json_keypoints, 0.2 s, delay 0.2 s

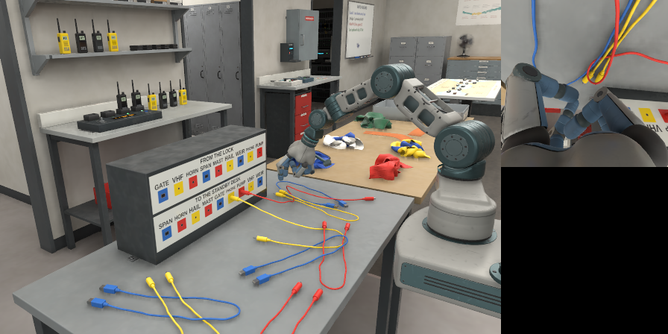R 661 -263 66, 45 7 -89, 51 80 32, 35, tips 0 -25 127, -23 0 98, 0 29 158, -29 0 157. Base. Camera -8 963 571, 54 -78 -31, -83 -56 -2
{"arm": {"points": [606.3, -272.1, 172.9, 646.8, -285.1, 57.4, 674.6, -241.5, 75.1], "thumb": [0.0, -24.6, 127.0], "index": [-23.4, 0.0, 98.5], "middle": [0.0, 29.0, 157.5], "ring": [-28.8, 0.0, 157.3]}, "base": [0.0, 0.0, 0.000]}

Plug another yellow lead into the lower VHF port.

{"arm": {"points": [608.3, -269.0, 169.0, 647.8, -283.5, 53.4, 677.3, -240.8, 71.0], "index": [-23.4, 0.0, 98.4], "middle": [0.0, 28.9, 156.8], "ring": [-29.1, 0.0, 157.4]}}
